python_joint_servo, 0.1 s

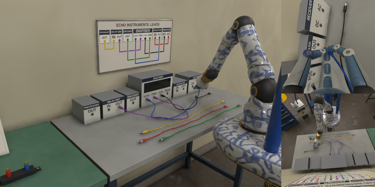R joints 30 35 9 120 25 -32 159, 593 -269 962, 67 -47 -58, -49 31 -82, 5, tips 0 -7 145, 12 4 146, -12 3 146. Torso joints 567. Base. Camera -330 1025 1435, 72 -61 -33, -64 -77 2
arm.servo_j([0.531, 0.612, 0.162, 2.088, 0.438, -0.554, 2.782])
arm.gripper.move(0.005)
arm.move_thumb(0.000, -0.007, 0.145)
arm.move_index(0.012, 0.004, 0.146)
arm.move_middle(-0.012, 0.003, 0.146)
torso.move(0.567)
base.move(0.000, 0.000, 0.000)

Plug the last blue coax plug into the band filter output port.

arm.servo_j([0.751, 0.663, 0.331, 2.040, 0.159, -0.500, 2.794])
arm.gripper.move(0.000)
arm.move_thumb(0.000, 0.003, 0.140)
arm.move_index(-0.008, -0.005, 0.134)
arm.move_middle(0.008, -0.004, 0.134)
